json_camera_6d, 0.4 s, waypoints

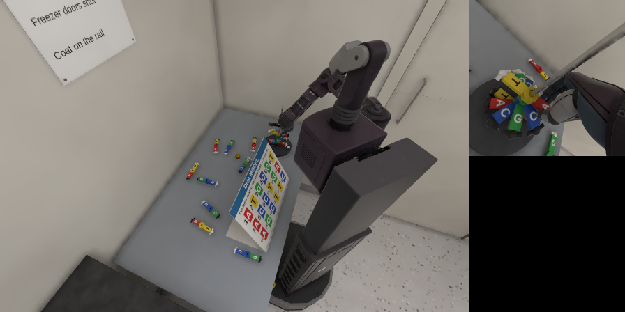R 285 -126 1254, 5 65 76, 38 -71 59, 14, tips 13 25 105, 20 51 105, 6 51 105, -9 36 47, -18 35 43. Base. Camera 1752, -5 -65 -76
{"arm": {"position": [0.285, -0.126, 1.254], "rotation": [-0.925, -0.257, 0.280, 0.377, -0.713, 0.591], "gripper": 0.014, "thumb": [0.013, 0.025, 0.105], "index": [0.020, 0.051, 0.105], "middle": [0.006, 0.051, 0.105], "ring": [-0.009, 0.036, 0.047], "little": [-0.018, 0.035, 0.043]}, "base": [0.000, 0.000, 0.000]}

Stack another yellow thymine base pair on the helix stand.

{"arm": {"position": [0.285, -0.126, 1.253], "rotation": [-0.925, -0.257, 0.279, 0.377, -0.713, 0.591], "gripper": 0.015, "thumb": [0.013, 0.023, 0.105], "index": [0.020, 0.053, 0.105], "middle": [0.006, 0.053, 0.105], "ring": [-0.009, 0.036, 0.047], "little": [-0.018, 0.035, 0.043]}, "base": [0.000, 0.000, 0.000]}
